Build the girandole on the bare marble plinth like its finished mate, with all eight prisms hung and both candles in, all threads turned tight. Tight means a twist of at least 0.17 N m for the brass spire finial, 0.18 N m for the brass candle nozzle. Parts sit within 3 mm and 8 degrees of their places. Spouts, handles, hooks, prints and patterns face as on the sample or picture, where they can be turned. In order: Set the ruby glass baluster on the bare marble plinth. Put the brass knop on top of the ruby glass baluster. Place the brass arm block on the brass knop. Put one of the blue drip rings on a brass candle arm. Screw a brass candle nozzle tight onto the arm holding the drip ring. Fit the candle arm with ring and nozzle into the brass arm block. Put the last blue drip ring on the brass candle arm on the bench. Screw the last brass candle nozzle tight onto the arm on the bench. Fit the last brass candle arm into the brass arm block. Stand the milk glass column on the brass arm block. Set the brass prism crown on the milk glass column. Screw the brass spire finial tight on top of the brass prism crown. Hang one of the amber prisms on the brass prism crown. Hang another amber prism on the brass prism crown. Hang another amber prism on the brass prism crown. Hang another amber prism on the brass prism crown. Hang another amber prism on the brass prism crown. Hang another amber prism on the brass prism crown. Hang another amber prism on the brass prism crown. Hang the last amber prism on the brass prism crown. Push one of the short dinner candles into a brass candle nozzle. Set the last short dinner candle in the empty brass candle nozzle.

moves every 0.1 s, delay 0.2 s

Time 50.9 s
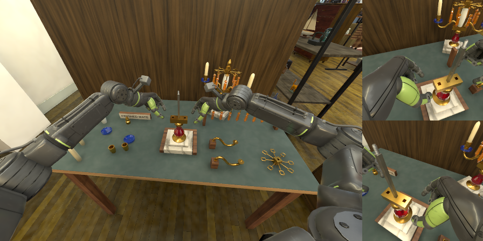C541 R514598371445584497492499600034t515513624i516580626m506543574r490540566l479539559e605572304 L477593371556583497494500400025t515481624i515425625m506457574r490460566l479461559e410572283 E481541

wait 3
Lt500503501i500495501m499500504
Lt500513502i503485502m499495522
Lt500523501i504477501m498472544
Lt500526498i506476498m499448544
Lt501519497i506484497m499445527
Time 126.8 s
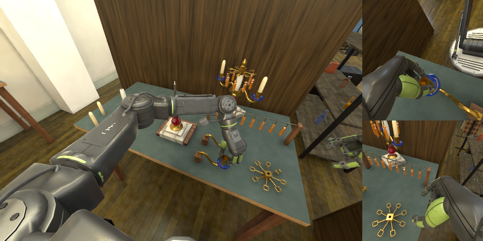C542 R618594311455587521541499591034t515513624i516580626m506543574r490540566l479539559e628567204 L544623328494600503454495589014t527469626i521434625m502444621r490460566l478461560e467566331 E524542

Lt489476493m502508495
L498500500500502499500
L498500500500508500500
L498500500500513500500
L498500501500511500500
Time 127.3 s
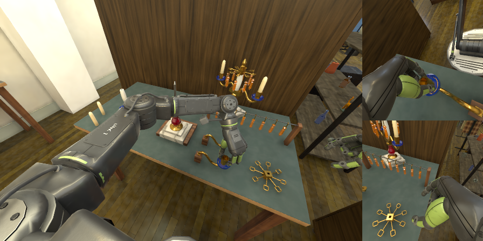C542 R618594312455587521541499591034t515513624i516580626m506543574r490540566l479539559e628567204 L544623327494600503459495591014t528468627i521434625m502444621r490460566l478461560e468566331 E524542

hold
hold
L498500500t492483496i500515496m501506497
Lt496494499i500505499m501502499
Lt500501500i499499500m500499500
Lt500504500i499497500m500497500
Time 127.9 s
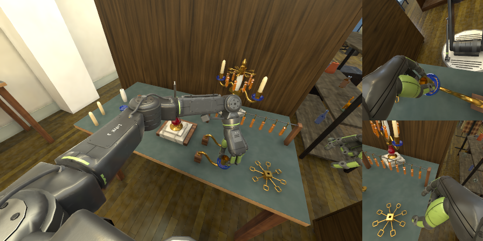C542 R618594312455587521541499591034t515513624i516580626m506543574r490540566l479539559e628567204 L544623327494600503468495595013t530467626i522433625m502445621r490460566l478461560e471566330 E524542

Lt499506500i499496500m499495500
Lt493516499i501489500m501485503
Lt489510499i502489500m503481504
Lt489505498i503496500m504484503
L499499499500498499500t492498499i502504500m504498501
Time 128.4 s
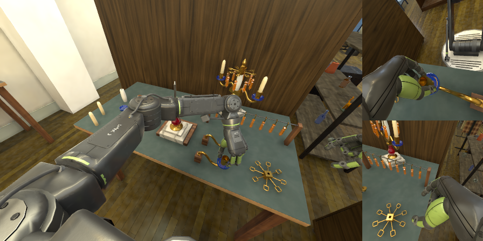C542 R618594311455587521541499591034t515513624i516580626m506543574r490540566l479539559e628567203 L543623327494600503468495595033t527477626i521424626m502434623r490460566l478461560e471566330 E524542

L499499500500491499500t495497499i501509500m502505500
L499499500501484500500i500508500m501506500e487497504
L499499499501481500500
L499498499501482499500
L499498499501488499500
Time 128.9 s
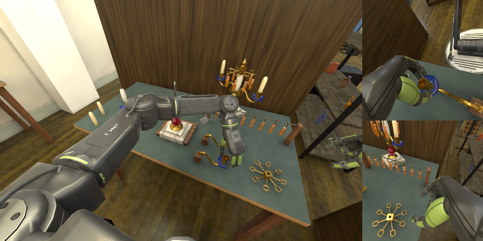C542 R618594311455587521541499591034t515513624i516580626m506543574r490540566l479539559e628567203 L543623328494600503453494588033t516477624i523429625m506429625r490460566l478461560e465565332 E524542

hold
hold
L499499500
Lt500494500i498507500m498507500
Lt501484500i498512498m498513497
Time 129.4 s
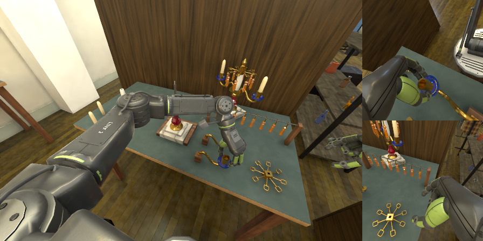C542 R618593311455587521541499591034t515513624i516580626m506543574r490540566l479539559e628567203 L544623327494600503441494581032t516477624i523430625m506430625r490460566l478461560e462565332 E524542

Li498513497m498513496
Lt501482499i499514496m500514495
Lt501477496i499515495m501514493
Lt502471493i499515495m501515493
Lt501467490
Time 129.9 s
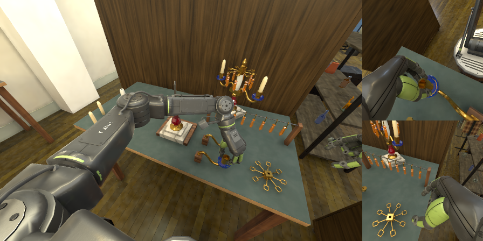C542 R618593311455587521541499591034t515513624i516580626m506543574r490540566l479539559e628567204 L544622327494600503441494581020t515473627i522438625m504439624r490460566l478461560e462565332 E524542

Lt501466490
Lt500466490
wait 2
L498496500499500498500
L498491500498500496500
L498488500
L499486499499500498500
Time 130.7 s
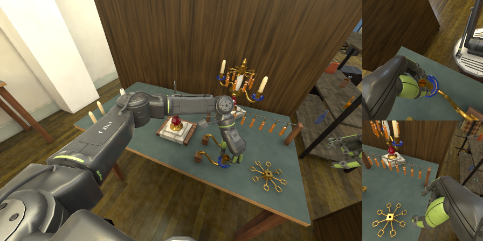C542 R618593311455587521541499591034t515513624i516580626m506543574r490540566l479539559e628567204 L543622328495600503441495581019t514472627i522438625m503438624r490460566l478461560e461565332 E524542

L500485498
L500483499
L499475499e499486501
L496468501500498500500e497480502
L486469506500489500500
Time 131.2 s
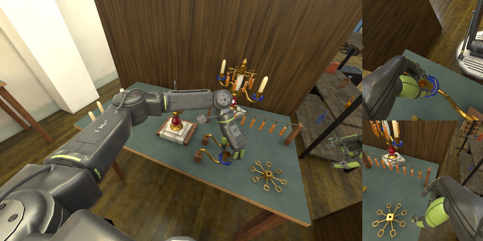C542 R618593311455587521541499591034t515513624i516580626m506543574r490540566l479539559e628567203 L543614328498600501441497581019t514472627i522438625m503438624r490460566l478461560e460561333 E524542

L475474512500480500500
L468479516500475500500
L467484517499473500500
L467487517499472500500
L467488516500472500500e455487491
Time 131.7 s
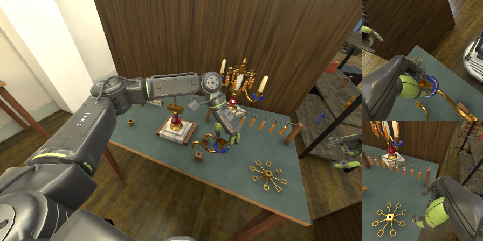C542 R618593311455587521541499591034t515513624i516580626m506543574r490540566l479539559e628567203 L533600333497600501419497559019t514472627i522438625m503438624r490460566l478461560e441553333 E524542

L467489516500472500500
L467489517500472500500
L467490517499472501500
L467490517499472501500
L468490517500472500500
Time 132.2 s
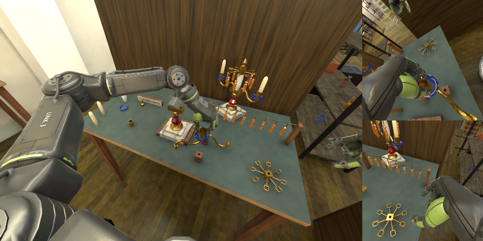C542 R619593311455587521541499591034t515513624i516580626m506543574r490540566l479539559e629567203 L515595343498600499400498510019t514472627i522438625m503438624r490460566l478461560e418548327 E524542

L468490518500472500500e473492484
L469490518499472500500
L470490518500472500500
L471490519500471501500
L472489520500471500500
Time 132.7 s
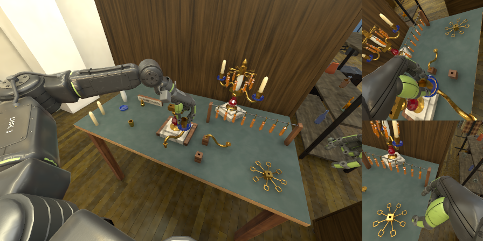C542 R619594311455587521541499591034t515513624i516580626m506543574r490540566l479539559e629567203 L498590353500600497409498458019t514472627i522438625m503438624r490460566l478461560e404546318 E524542

L472490521499472500500
L473490521499472500500
L475490522500472500500
L476491523500472500500e500495499
L477490524500472500500e503492501
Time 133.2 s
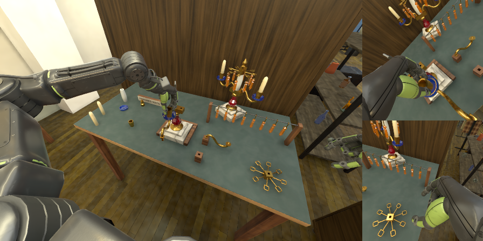C542 R619594311455587521541499591034t515513624i516580626m506543574r490540566l479539559e629567204 L483586364502600496444498417019t514472627i522438625m503438624r490460566l478461560e399545314 E524542

L479490524500472500500e507491504
L480490525500472500500
L480490526500471500500
L481488526500471500500
L482486525501472500500
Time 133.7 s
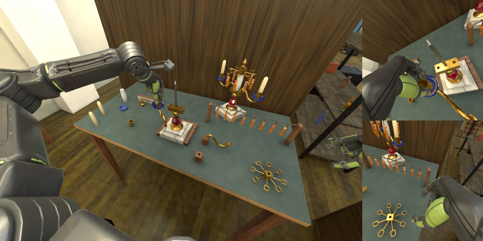C542 R619594311455587521541499591034t515513624i516580626m506543574r490540566l479539559e629567204 L471581378504600497494497400019t514472627i522438625m503438624r490460566l478461560e402542316 E524542

L483483525501472500500
L485481525500473500500
L488481524500475500500
L491484520500478501500e526487510
L495499512500486501500
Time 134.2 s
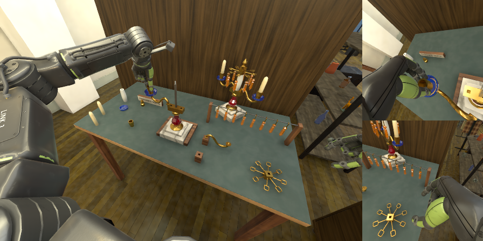C542 R619594311455587521541499591034t515513624i516580626m506543574r490540566l479539559e629567203 L462574392506600500545497411019t514472627i522438625m503438624r490460566l478461560e414537322 E524542

L498514504501494500500
L499515500
hold
hold
hold
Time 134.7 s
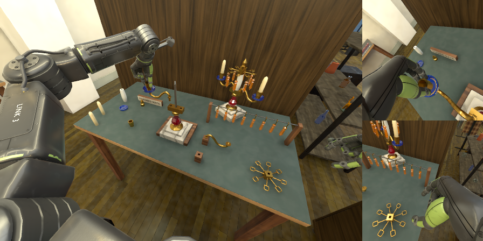C542 R619594311455587521541499591034t515513624i516580626m506543574r490540566l479539559e629567203 L461576397505600501561498420019t514472627i522438625m503438624r490460566l478461560e417537324 E524542

hold
hold
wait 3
L501504500497500499500
L503509502495500499500
L503511502495500500500
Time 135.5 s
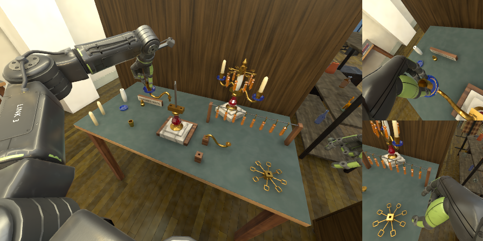C542 R619594311455587521541499591034t515513624i516580626m506543574r490540566l479539559e629567203 L461576397505600501560498420019t514472627i522438625m503438624r490460566l478461560e418537324 E524542

L501510501497500500500
L500506499
hold
L499498499
hold
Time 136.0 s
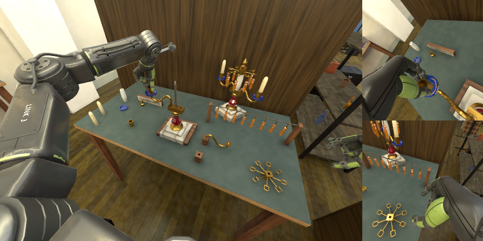C542 R619594311455587521541499591034t515513624i516580626m506543574r490540566l479539559e629567203 L462582398506600495560492421019t514472627i522438625m503438624r490460566l478461560e420539326 E524542

hold
hold
L499500499
L499501499
L499502499
L499503499
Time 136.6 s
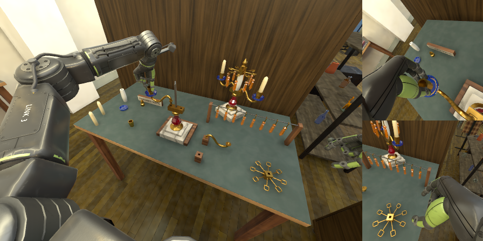C542 R619594311455587521541499591034t515513624i516580626m506543574r490540566l479539559e629567203 L462582398506600495560492421019t514472627i522438625m503438624r490460566l478461560e420539326 E524542

L499504499
L499505499
L499504499
L499504499
L500504499
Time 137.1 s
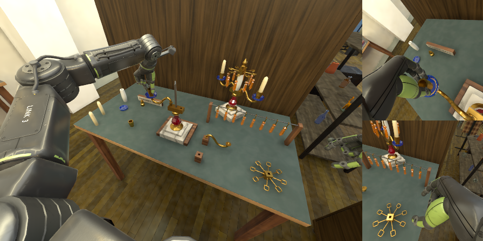C542 R619594311455587521541499591034t515513624i516580626m506543574r490540566l479539559e629567203 L462585398506600495560492421019t514472627i522438625m503438624r490460566l478461560e419540326 E524542

L500504499
L500504499
L499504499
L499503499
hold
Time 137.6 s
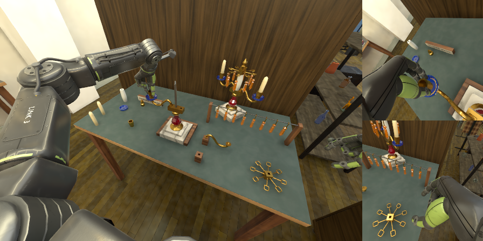C542 R619594311455587521541499591034t515513624i516580626m506543574r490540566l479539559e629567203 L462588398506600495560492421019t514471627i522438625m503438624r490460566l478461560e419542326 E524542

hold
Lt498490497i499512496m502513494
Lt499496499i499505499m501506498
Lt501500500i500499500m500499500
Lt500501500i500496500m499496500
Lt500502500i500494500m499495500
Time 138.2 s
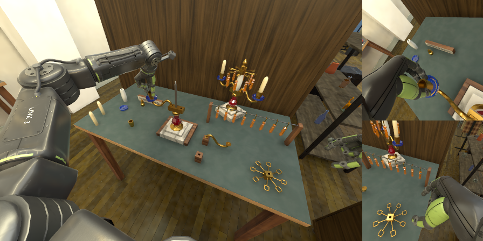C542 R619594311455587521541499591034t515513624i516580626m506543574r490540566l479539559e629567203 L461589398506600495560492421021t513474627i522438625m503438624r490460566l478461560e419542326 E524542

L500499499t500514497i500485500m500485500
L500499499t501509497i501486500m501484500
Lt501504497i501493500m504488500
Lt501497499i501503500m503500501
L499491499i501506500m502508501
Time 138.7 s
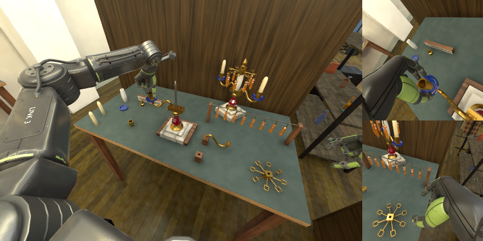C542 R619594311455587521541499591034t515513624i516580626m506543574r490540566l479539559e629567203 L462589398506600495560492421047t514483625i523422625m503421625r490460566l478461560e419542326 E524542

L499480499t501497500m501508500e503489499
L499471499
L499467499t500499500
L499470499
L499475499
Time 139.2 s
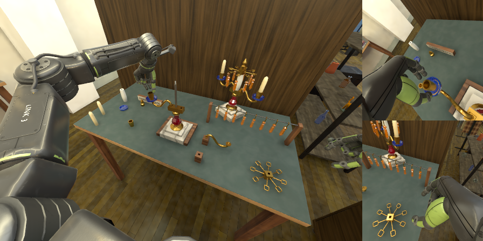C542 R619593311455587521541499591034t515513624i516580626m506543574r490540566l479539559e629567203 L462578398506600495560492421037t515479624i524428625m506427625r490460566l478461560e420537325 E524542

L499485500
L499494499
hold
hold
hold
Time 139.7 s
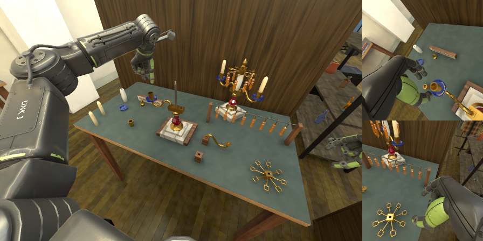C542 R619593311455587521541499591034t515513624i516580626m506543574r490540566l479539559e629567203 L461571398506600495560492421037t515479625i524428625m506427625r490460566l478461560e421535325 E524542

hold
B502502497
B508510484
B517521466
B525530451
B529534444
B528533447
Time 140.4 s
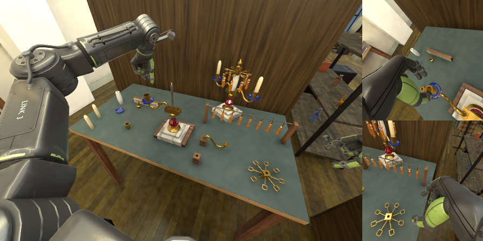C542 R618593312455587522541499591034t515513624i516580626m506543574r490540566l479539559e626567205 L461570399506600495560493420037t515479625i524428625m506427625r490460566l478461560e421535331 E524542

B521526458
B512515476
hold
hold
hold
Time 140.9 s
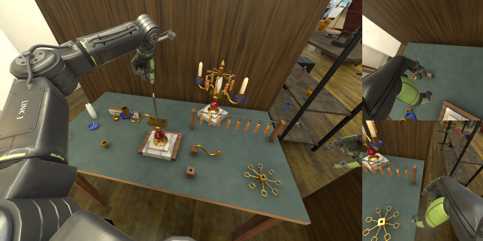C542 R619593310455587521541499591034t515513624i516580626m506543574r490540566l479539559e630566200 L462572397506600494560492421037t515479625i524428625m506427625r490460566l478461560e422534323 E524542

hold
hold
hold
hold
hold
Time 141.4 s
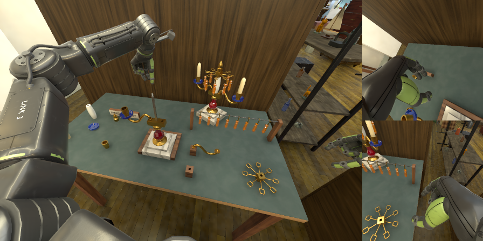C542 R619594311455587521541499591034t515513624i516580626m506543574r490540566l479539559e629567203 L461571398506600495560492421037t515479625i524428625m506427625r490460566l478461560e421535325 E524542

hold
hold
L488506498500498500500t500512500i500488500m500488500
L476514495500495500500t500515500i500485500m500485500
L463520492501492501500
